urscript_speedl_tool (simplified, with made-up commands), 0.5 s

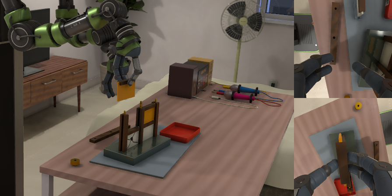R -42 411 1593, 0 100 0, -80 0 61, 11, tips 0 -14 144, 12 14 146, -12 14 146. L -83 522 1799, 0 100 0, 84 0 -55, 34, tips 0 25 145, 12 -26 146, -12 -26 146. Base. Camera 700, 2 28 96, 100 -6 0

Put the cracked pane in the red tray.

right: speedl(in_tool([0.221, -0.007, 0.010, 0.00, 0.00, 0.38]), a=5)
right: rq_move(255)
right: set_thumb([0.000, 0.000, 0.000])
right: set_index([0.000, 0.000, 0.000])
right: set_middle([0.000, 0.000, 0.000])
left: speedl(in_tool([-0.133, 0.193, -0.059, 0.00, -0.02, -0.02]), a=5)
left: rq_move(192)
left: set_thumb([0.000, 0.006, 0.002])
left: set_index([0.000, -0.001, 0.003])
left: set_middle([0.000, -0.004, 0.003])
set_base([0.000, 0.000, 0.000])
